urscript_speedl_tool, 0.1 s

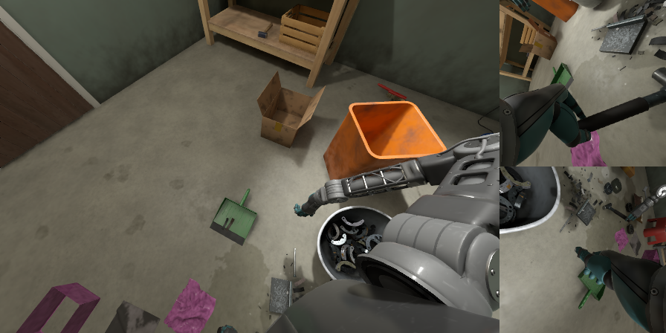R 262 810 228, -18 80 58, -38 49 -79, 0, tips 65 96 80, 23 80 104, 5 84 111, -13 79 106. L -114 1004 -323, -43 90 5, -38 -13 -91, 12, tips 12 -26 124, 15 -61 127, 7 -45 63, -11 -43 55. Base. Head -38 63. Camera 1154, 0 89 46, 100 0 0

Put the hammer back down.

speedl(in_tool([0.000, 0.000, 0.000, 0.00, 0.00, 0.00]), a=5) # right
rq_move(255) # right
set_thumb([0.000, 0.000, 0.000]) # right
set_index([0.000, 0.000, 0.000]) # right
set_middle([0.000, 0.000, 0.000]) # right
set_ring([0.000, 0.000, 0.000]) # right
speedl(in_tool([-0.019, -0.039, 0.156, -0.07, 0.20, 0.19]), a=5) # left
rq_move(255) # left
set_thumb([0.000, 0.000, 0.000]) # left
set_index([0.000, 0.000, 0.000]) # left
set_middle([0.000, 0.000, 0.000]) # left
set_ring([0.000, 0.000, 0.000]) # left
set_base([0.000, 0.000, 0.00])
set_head([0.00, 0.00])
